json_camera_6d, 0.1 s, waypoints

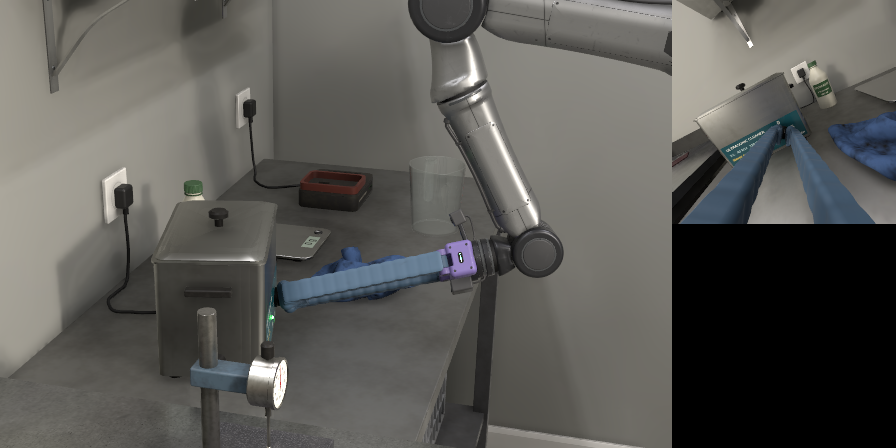R -71 121 1769, -98 20 7, 11 24 97, 8. Camera 794, 1 -94 -35
{"arm": {"position": [-0.071, 0.121, 1.769], "rotation": [-0.176, -0.951, 0.253, 0.113, 0.235, 0.965], "gripper": 0.008}}

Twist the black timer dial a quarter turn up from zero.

{"arm": {"position": [-0.073, 0.120, 1.772], "rotation": [-0.114, -0.806, 0.581, 0.180, 0.559, 0.810], "gripper": 0.000}}
